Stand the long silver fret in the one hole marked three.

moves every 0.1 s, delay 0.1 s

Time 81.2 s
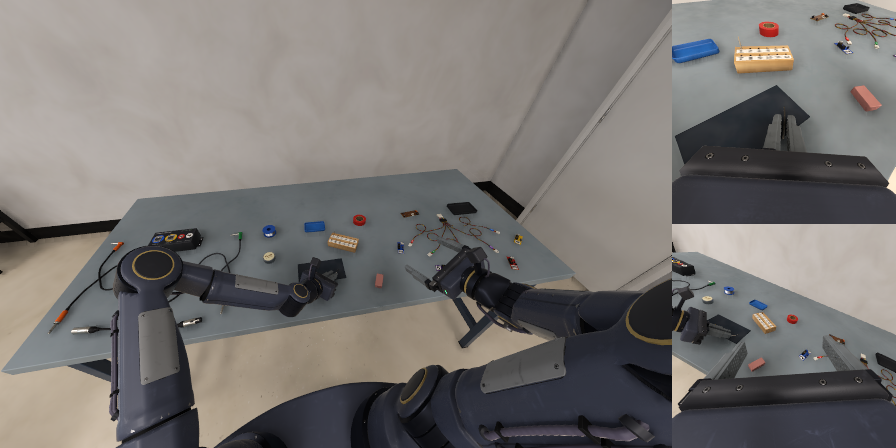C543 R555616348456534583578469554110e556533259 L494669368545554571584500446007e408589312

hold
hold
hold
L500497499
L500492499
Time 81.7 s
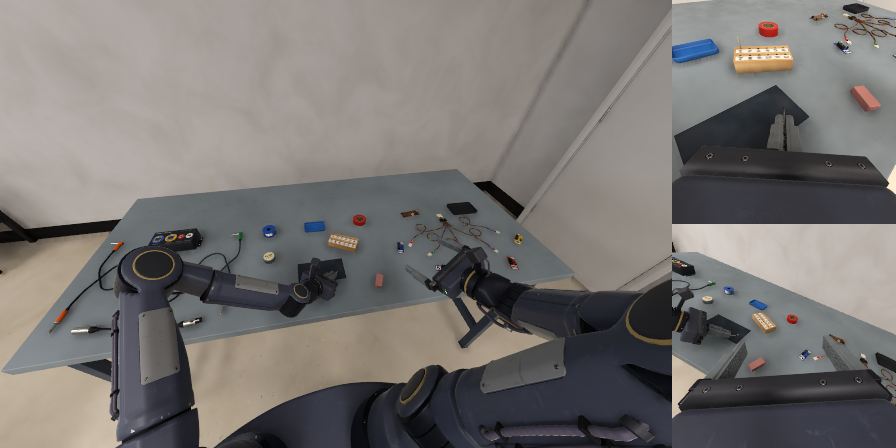C543 R555616348456534583578469554110e556533259 L494668368545554571584500446002e408588312

L500485499
L500482499
L500487499
hold
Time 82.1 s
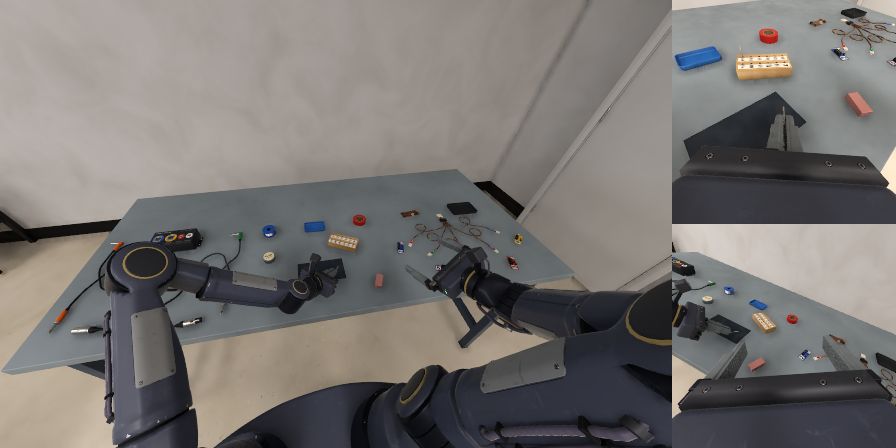C543 R555616348456534583578469554110e556533259 L494663368545554571584500446002e408584311

hold
hold
L500497499501503502500
L500493499503506505500
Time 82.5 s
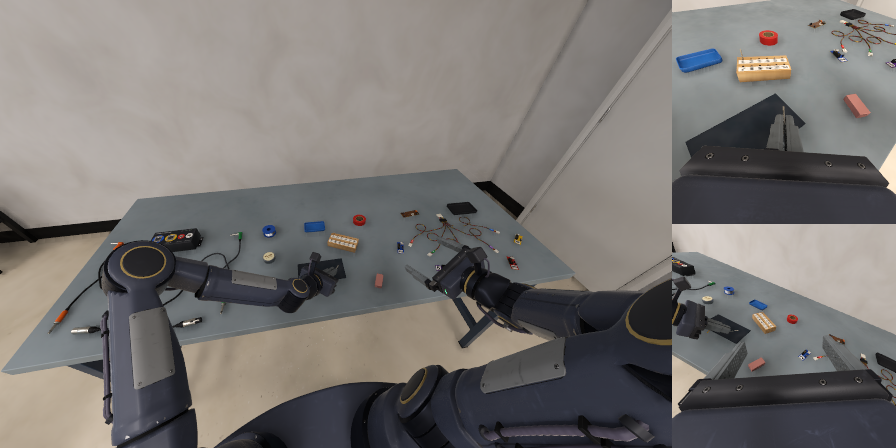C543 R555616348456534583578469554110e556533259 L494662368546555570583501445002e408582310

L501490499504510509500
L501488500505513511500
L502487501506513512500
L501488502507513512500
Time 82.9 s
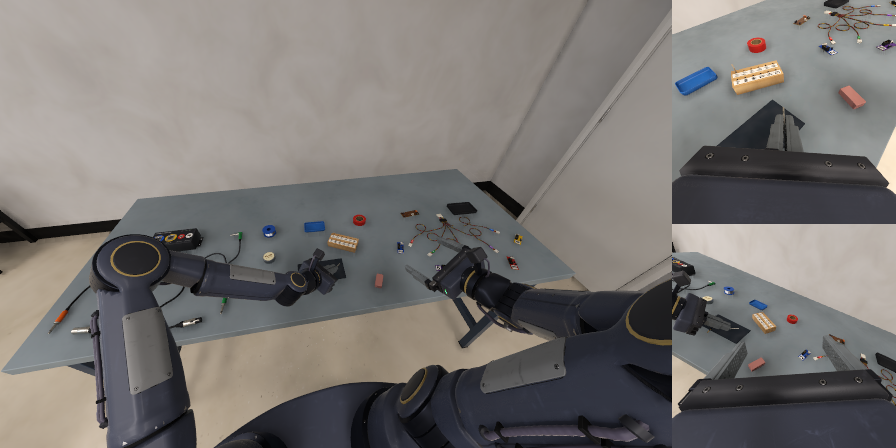C543 R555616348456534583578469554110e556533259 L495658368549556567574515434002e410576308

L502489503506514512500
L502489504506514512500
L502489504506514512500
L502490505506513512500
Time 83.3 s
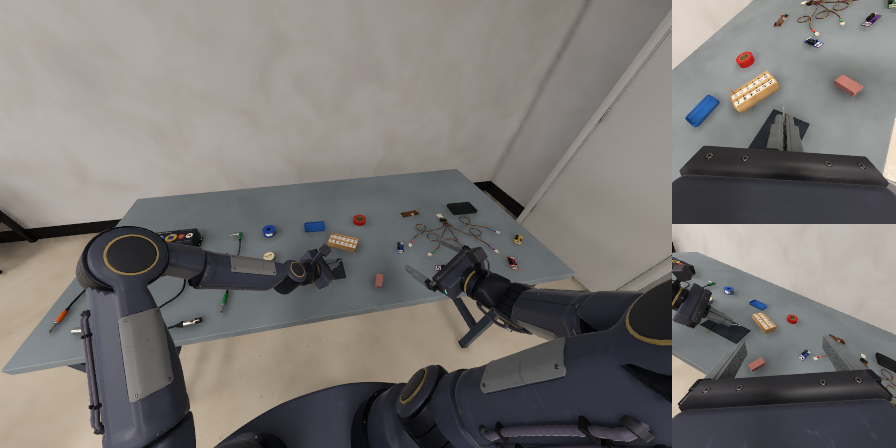C543 R555616348456534583578469554110e556533259 L496653370552560561552535422002e417566303

L502491506506513512500
L503492507506513512500
L502492508507513512500
L502493508506513512500
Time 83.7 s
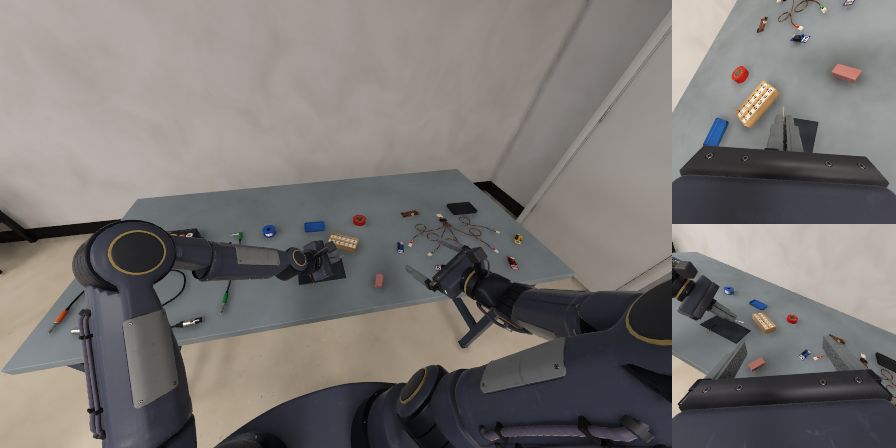C543 R555616348456534583578469554110e556533259 L497650373552563558531549418002e422561301

L502493508506514512500
L502493509506514512500
L502494510506513512500
L503495510506513512500
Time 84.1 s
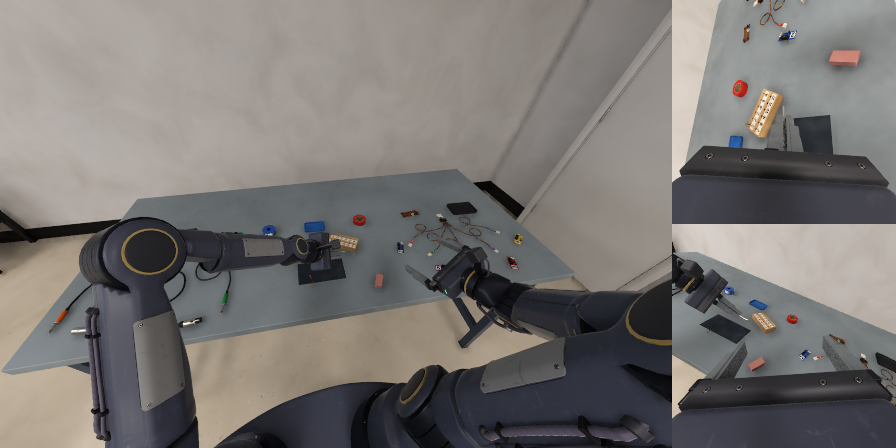C543 R555616348456534583578469554110e556533259 L498648377552567553505559420002e427559300

L502496510507514512500
L501496511507514512500
L502496511506513512500
L502496511506513512500
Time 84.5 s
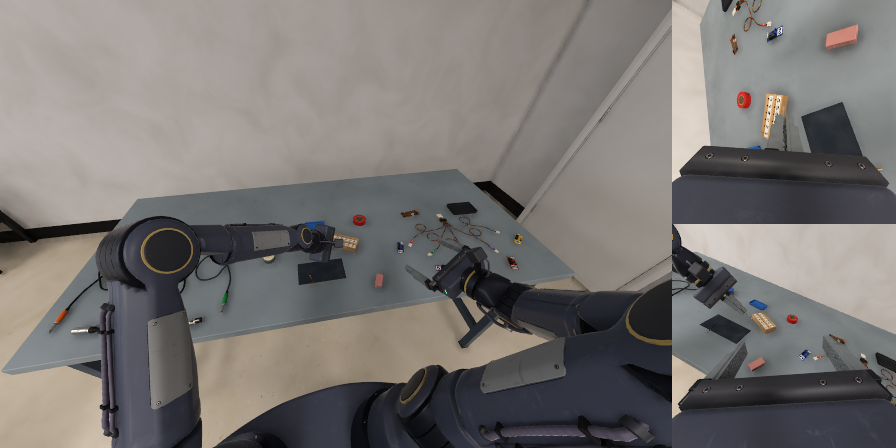C543 R555616348456534583578469554110e556533259 L499646382550571549478565427002e432559301

L502497511506513512500e505507507
L502498512507513512500e504508508
L501498513507513512500e507508508
L502498512506514512500e508508507
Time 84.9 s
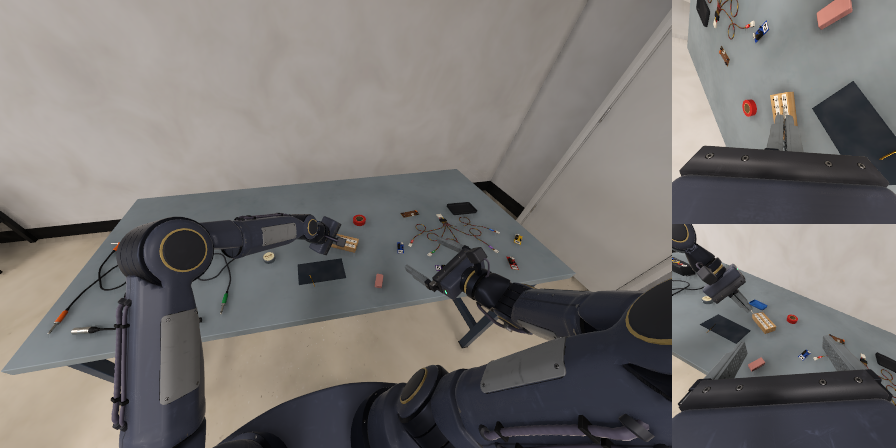C543 R555616348456534583578469554110e556533259 L500646388545576546450565442002e436562305

L501498511506513511500e508508507
L501499511506513511500
L501500512506513512500
L502501512506514512500
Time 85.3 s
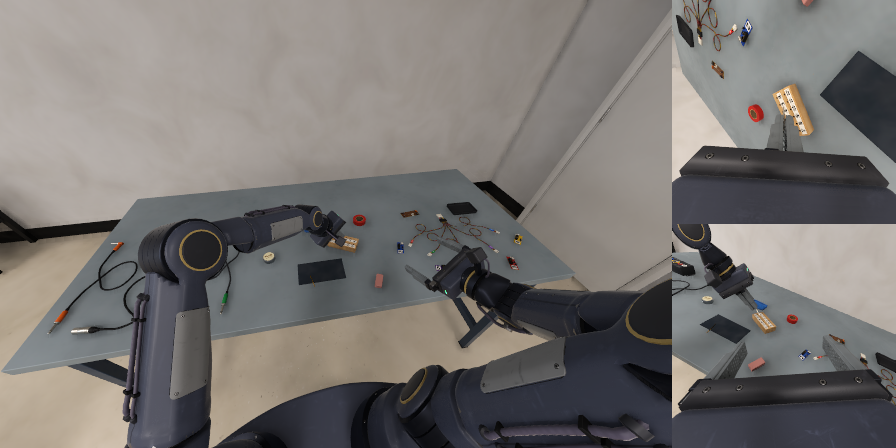C543 R555616348456534583578469554110e556533259 L501646393542579544432560457002e438565307

L501500511507514512500
L500500511507513512500
L501501511506513512500
L501502511506513512500
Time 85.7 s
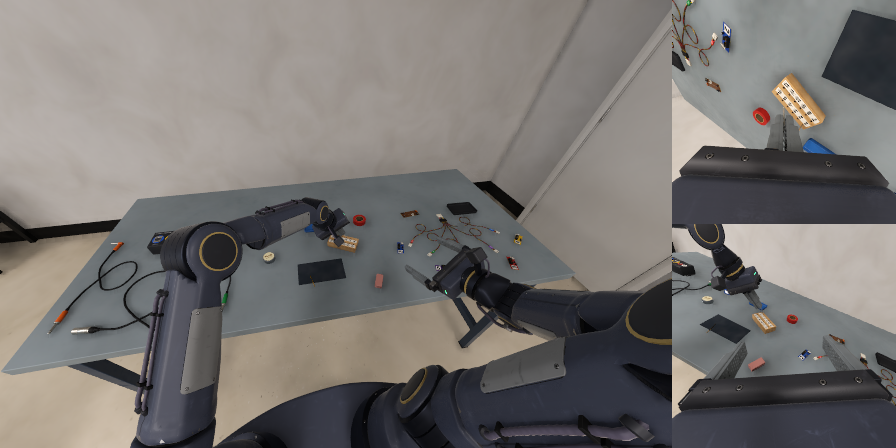C543 R555616348456534583578469554110e556533259 L502646399536582544416549478002e442569310

L500502510507513512500
L500502509507513512500
L500503509506513512500
L500504508506514512500
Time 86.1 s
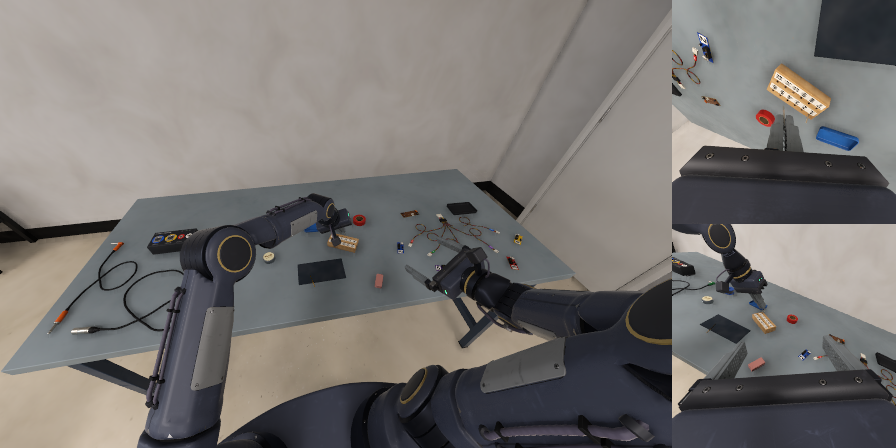C543 R555616348456534583578469554110e556533259 L502648403530584545406534499002e446573312

L499504508507514512500
L499504507507513512500
L499505506506513512500
L499506505506514512500
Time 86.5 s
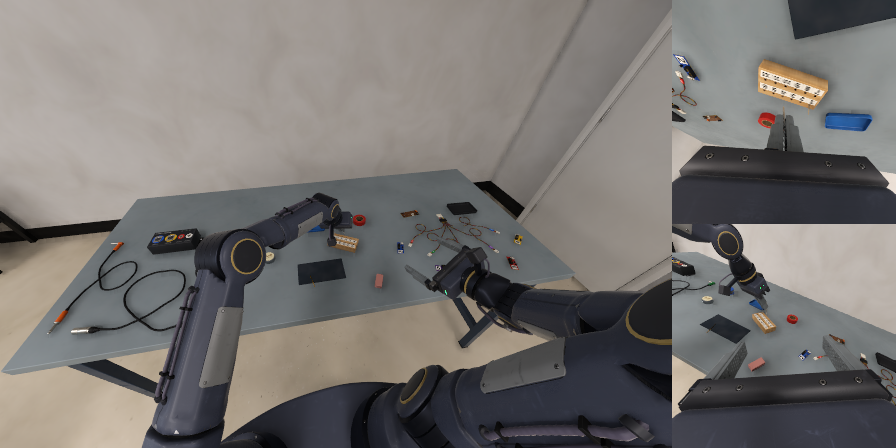C543 R555616348456534583578469554110e556533259 L502650407524585548404516521002e449577314

L499508503506514512500
L499508502506512511500
L499508501505509509500
L498506500504506506500
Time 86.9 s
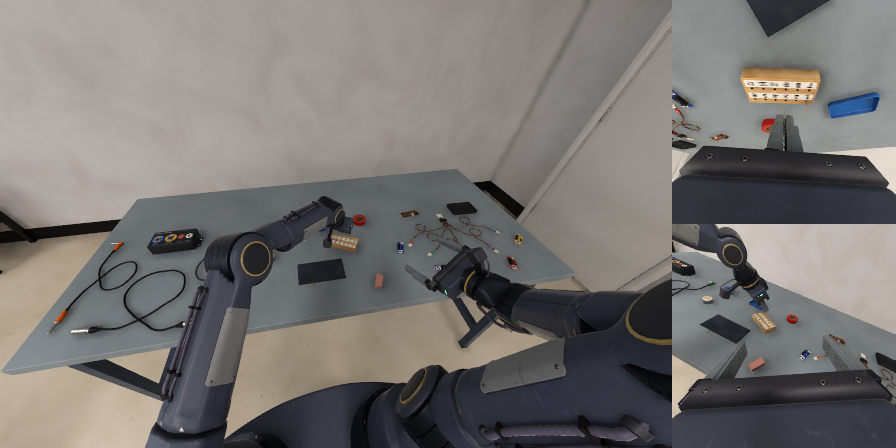C543 R554616348456534583578469554110e556533259 L502654409519584551409496541002e453580315

L499504499502504503500
L499502499
hold
hold
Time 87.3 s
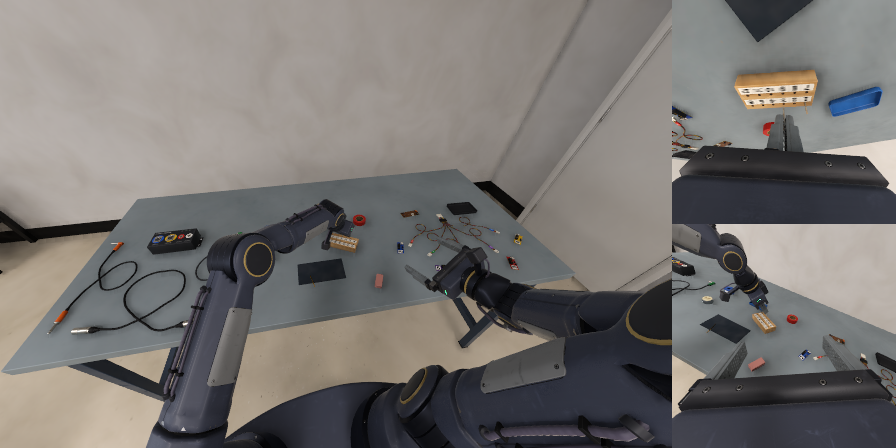C543 R554616348456534583578469554110e556533259 L502655409518584552411492544002e453580315

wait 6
L499502500
L500504501
hold
hold
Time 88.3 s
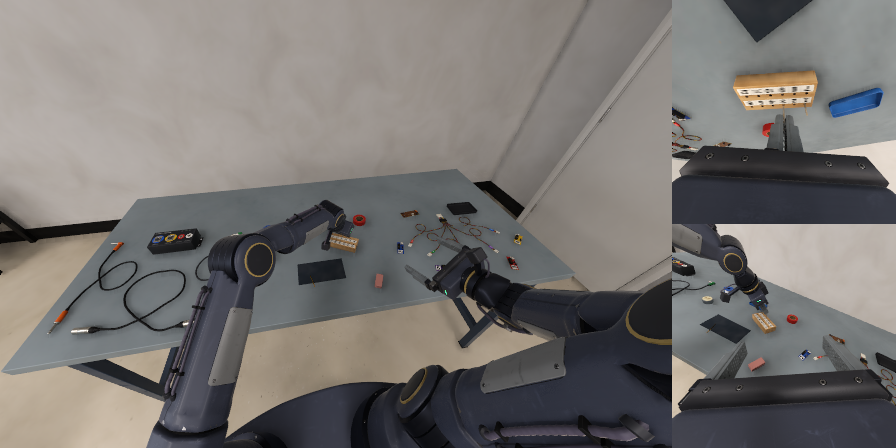C543 R554616348456534583578469554110e556533259 L502656409518584551411492544002e453581316

hold
L499499499
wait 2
L499500499
L499501499
L499503499
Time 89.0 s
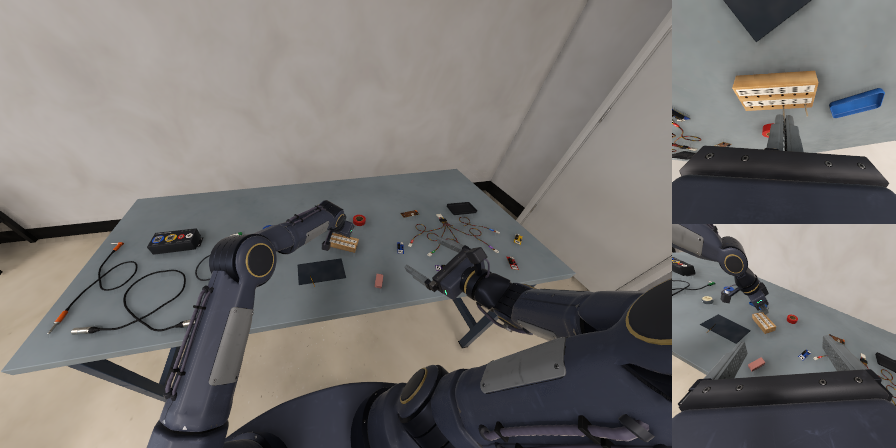C543 R554616348456534583578469554110e556533259 L502657409518584552411492544002e453581316

hold
hold
L499499499
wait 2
L499502498
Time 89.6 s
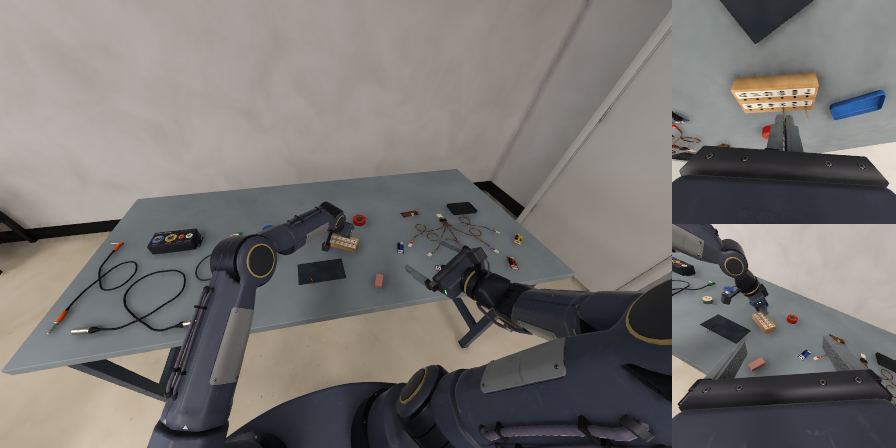C543 R554616348456534583578469554110e556533259 L502658410518584552411492544002e453582316

L499506498
L499508499
L499507499
L499505499
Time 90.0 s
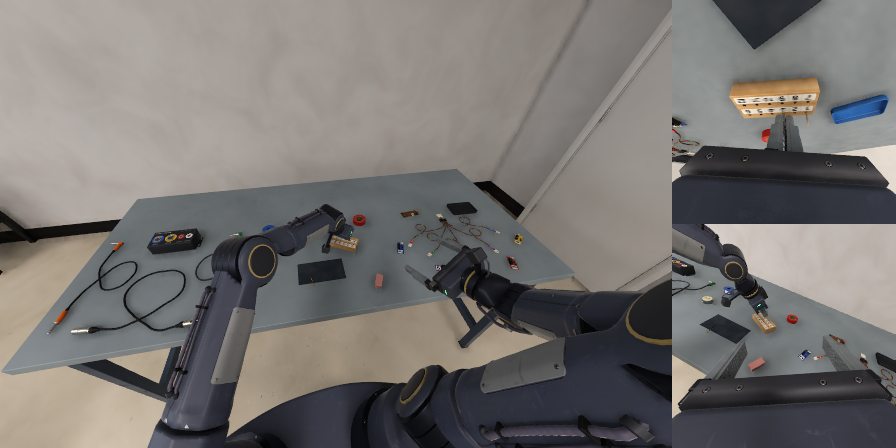C543 R554616348456534583578469554110e556533259 L502661409518584551411492544002e453583316

L499504498
hold
L500500499
hold
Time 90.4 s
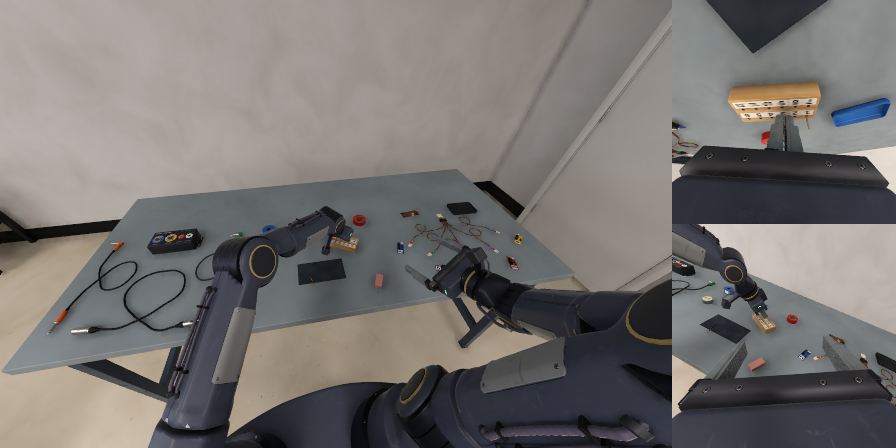C543 R554616348456534583578469554110e556533259 L502662409518584552411492544002e453584317

hold
L499500498500500500511
hold
hold
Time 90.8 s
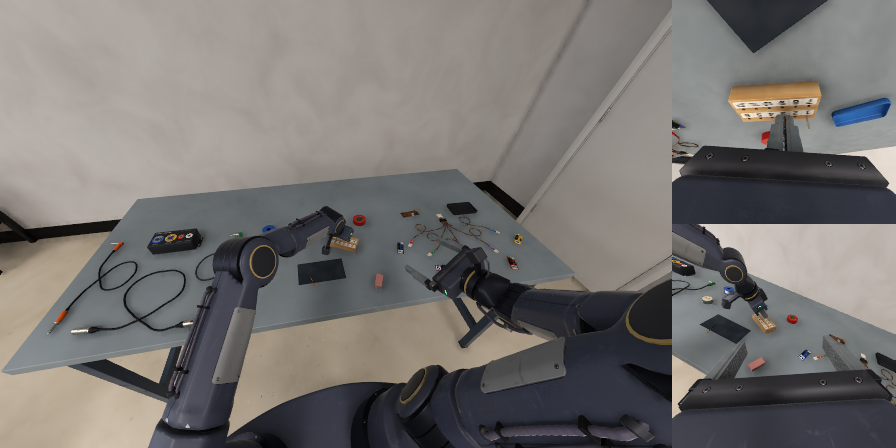C543 R554616348456534583578469554110e556533259 L502662409518584552411492544009e453584317

hold
L500497499
L499493497
L498487494500500500540
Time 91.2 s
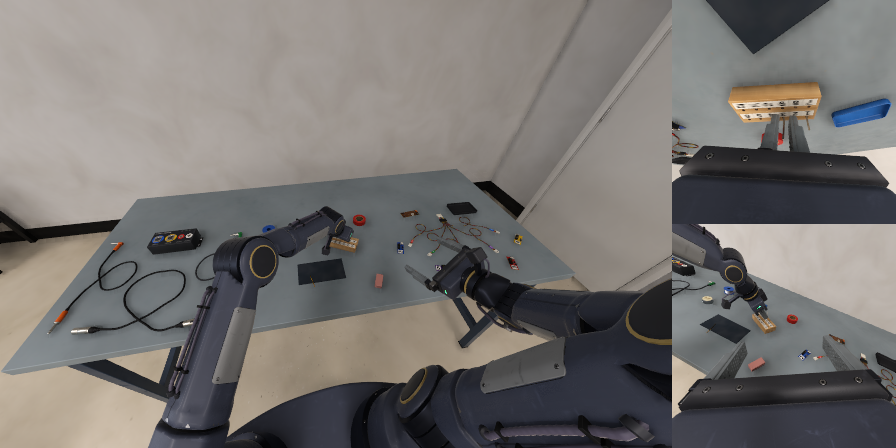C543 R554616348456534583578469554110e556533259 L502662409518584552411492544013e453583316

L496478489500500500540
L495470486500500500540
L494465484500500500540
L494466484500500500540
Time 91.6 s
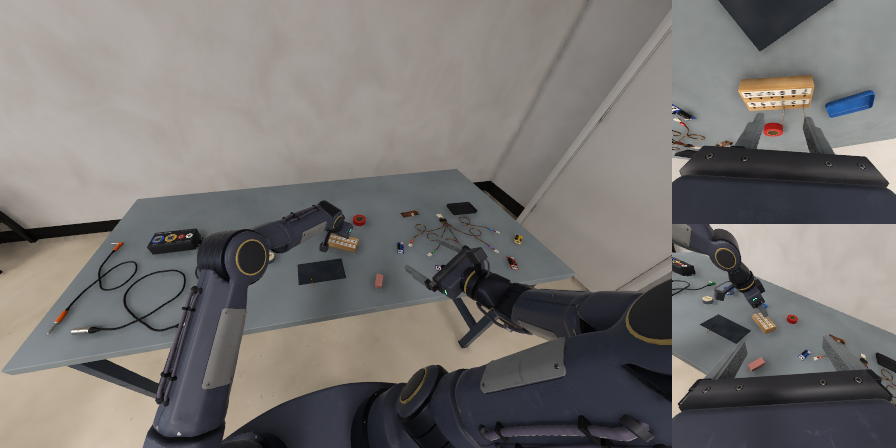C543 R554616348456534583578469554110e556533259 L500652405518584552411492544063e451576313

L495471486500500500540
L496477489
L497485492
L498490495
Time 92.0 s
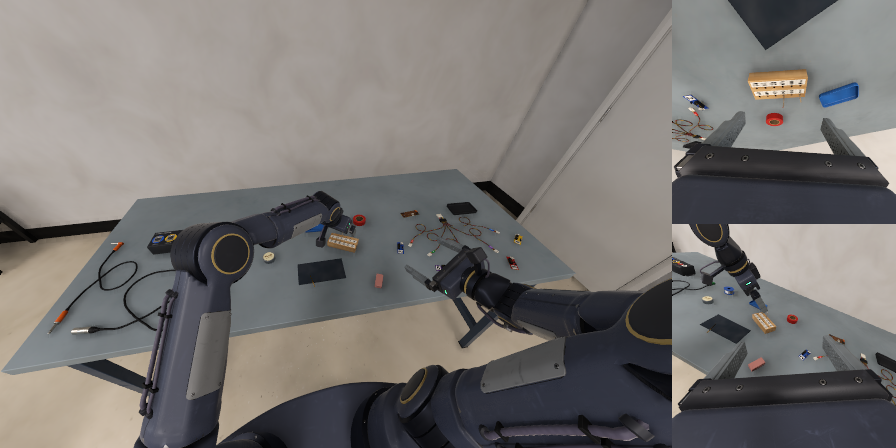C543 R555616348456534583578469554110e556533259 L498641400518584552411492544110e448566308

hold
hold
hold
hold
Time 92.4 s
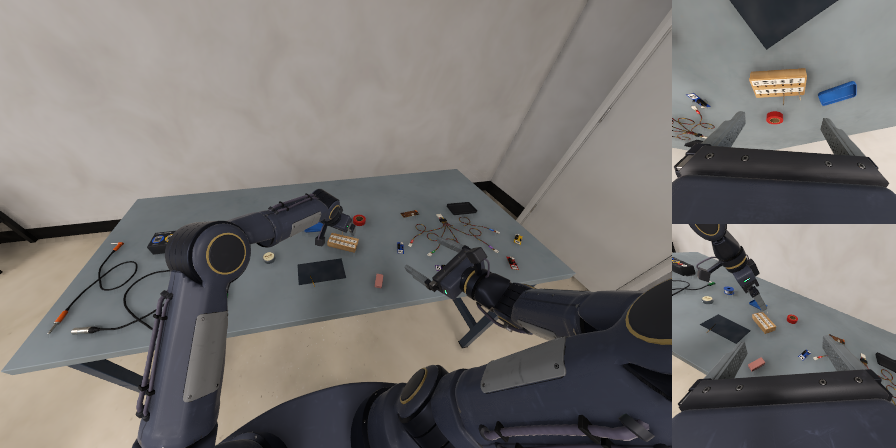C543 R555616348456534583578469554110e556533259 L498640399518584551411492544110e447565307

hold
hold
hold
hold
